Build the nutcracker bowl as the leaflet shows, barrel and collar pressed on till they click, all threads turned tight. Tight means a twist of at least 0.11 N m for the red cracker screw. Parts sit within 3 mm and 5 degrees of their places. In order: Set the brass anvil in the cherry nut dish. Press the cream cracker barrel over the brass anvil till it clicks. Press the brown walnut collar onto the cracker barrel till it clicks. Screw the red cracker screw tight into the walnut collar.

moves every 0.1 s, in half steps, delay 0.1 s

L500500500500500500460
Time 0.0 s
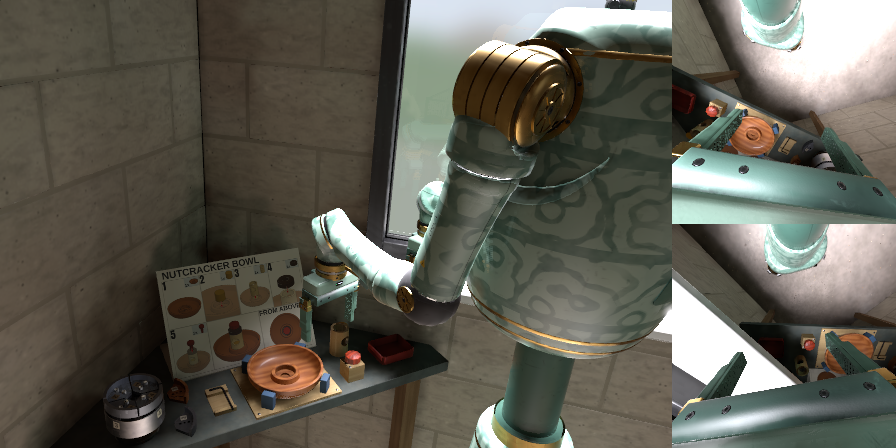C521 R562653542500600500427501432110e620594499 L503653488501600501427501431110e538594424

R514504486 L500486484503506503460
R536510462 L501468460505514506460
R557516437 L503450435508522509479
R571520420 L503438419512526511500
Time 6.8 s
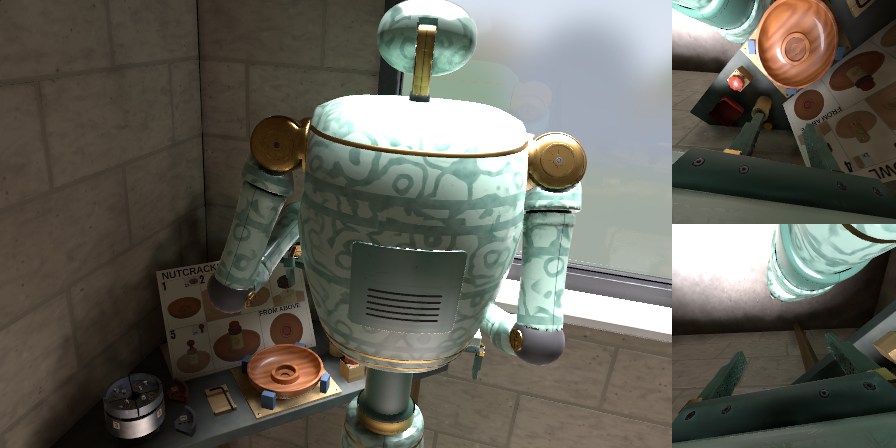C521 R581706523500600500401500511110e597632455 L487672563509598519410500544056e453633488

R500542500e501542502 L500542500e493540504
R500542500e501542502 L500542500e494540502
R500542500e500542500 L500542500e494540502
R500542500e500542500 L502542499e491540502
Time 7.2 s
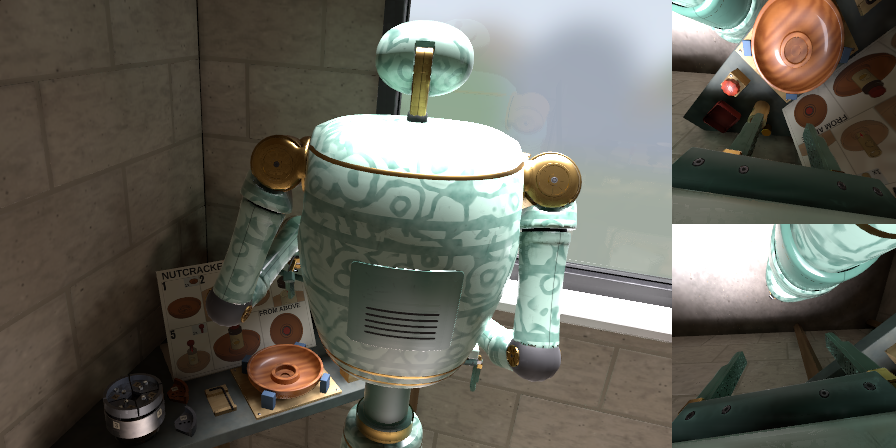C521 R581715523500600500401500511110e597641455 L487681563509598519410500544056e452641488

R499542498e500542500 L502540499e490540503
R500540500e500542500 L500540500e491540505
R500540500e500542500 L500540500e490540506
R500536500e499542498 L500538500e488540507
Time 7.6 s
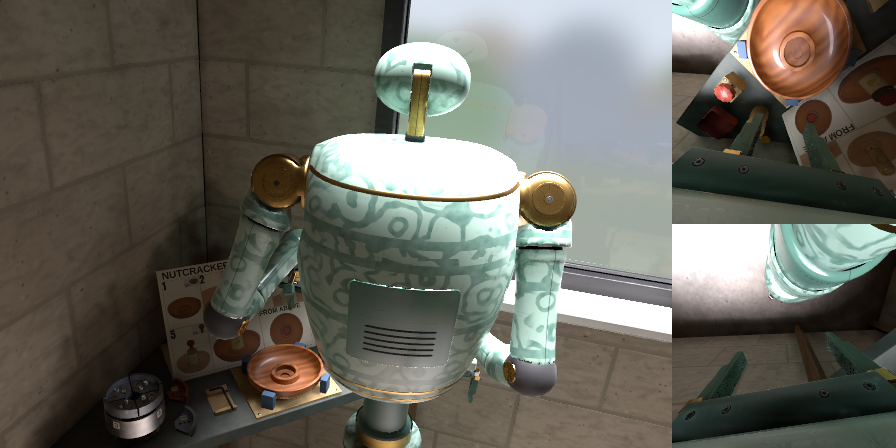C521 R581724523500600500401500511110e597649455 L487690563509598519410500544056e450649489

R500528500e497538497 L500528500e488536507
R500520500e499526498 L500518500e488522507
L500508500e487508506
Le491498505
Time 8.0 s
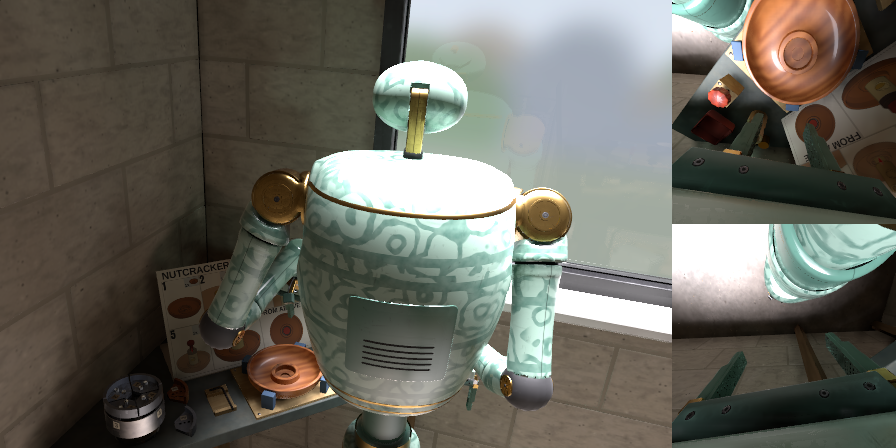C521 R581729523500600500401500511110e597657454 L487695563509598519410500544056e447656490

hold
hold
hold
L511510525502506499500
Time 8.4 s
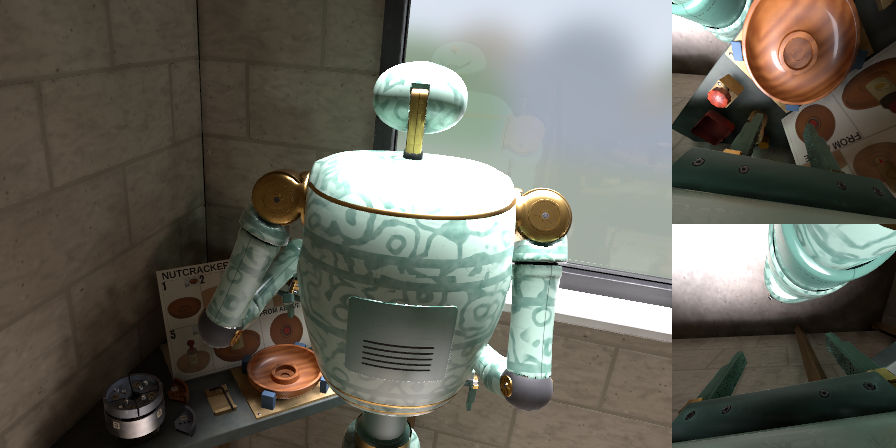C521 R581729523500600500401500511110e597657454 L487695563509598519410500544056e446656491

L524520553503512497500
L534526576506518498500
L540528589507520496500
L544530591506520495500
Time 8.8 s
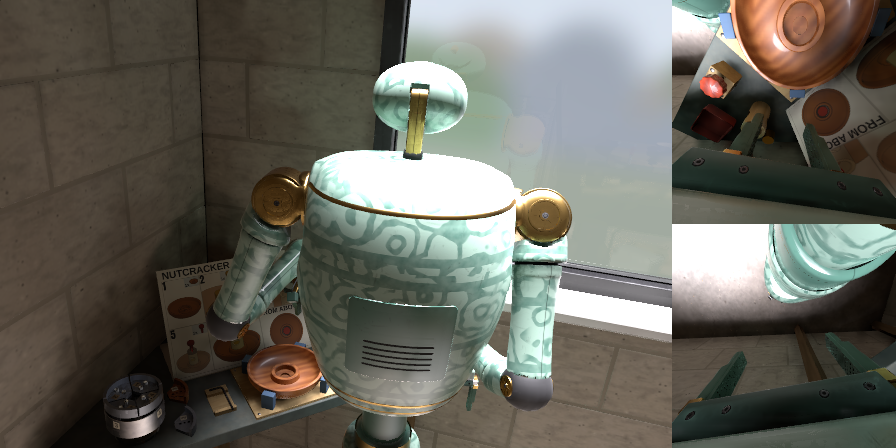C521 R581729523500600500401500511110e597657454 L492700574512597520415500552056e449657499

L547532591506520495500
L550534588505520496500
L552536584506520498500
L557544575505520496500
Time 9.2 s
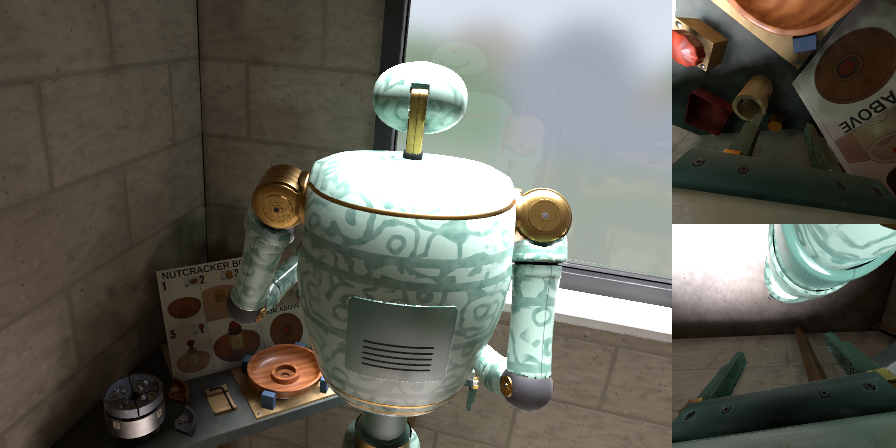C521 R581729523500600500401500511110e597657454 L502707593518596521423501564056e456657516

L557552565503520497500
L553560547503518497500
L543558529503516500500
L527544514503510500500
